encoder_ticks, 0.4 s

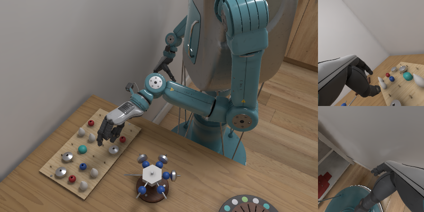R joints -19 26 -16 72 82 -28 3, 195 -227 562, -16 77 -61, 78 -28 -56, 96, tips 15 -12 123, 21 106 124, 4 106 125. L joints -7 13 -17 121 -57 -71 71, 437 320 862, 45 37 -81, -58 -58 -58, 24, tips 15 -20 124, 15 -74 125, 6 -43 74. Torso joints 317. Base. Camera 333 858 1598, -7 -67 -74, -99 10 0
1837,2348,1871,2864,2982,1726,2086,96,15,-12,123,21,106,124,4,106,125,1973,2192,1851,3419,1394,1245,2853,24,15,-20,124,15,-74,125,6,-43,74,317,0,0,2048

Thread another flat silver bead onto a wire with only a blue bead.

1836,2349,1871,2867,2981,1727,2089,96,15,-12,123,21,106,124,4,106,125,2098,2182,1830,3335,1481,1150,3005,24,15,-20,124,15,-74,125,6,-43,75,317,0,0,2048
